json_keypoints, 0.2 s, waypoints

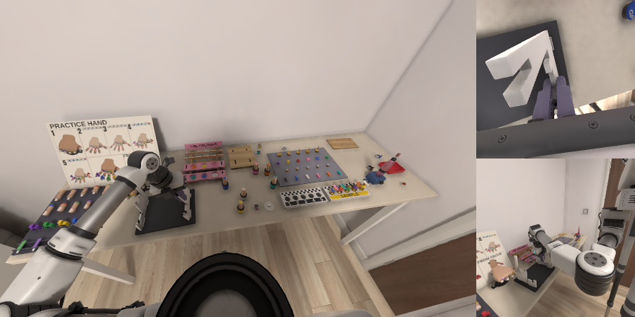R 618 145 73, 1 -25 -97, 3 -97 25, 6. Base. Head -10 45. Camera 250 -14 626, 70 -12 -71, -17 -98 0
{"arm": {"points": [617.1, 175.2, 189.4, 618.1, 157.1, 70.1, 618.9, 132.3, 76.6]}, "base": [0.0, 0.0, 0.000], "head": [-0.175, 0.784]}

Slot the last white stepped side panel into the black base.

{"arm": {"points": [619.0, 153.7, 192.6, 618.4, 148.0, 72.4, 619.1, 128.2, 75.0]}, "base": [0.1, -0.2, 0.000]}
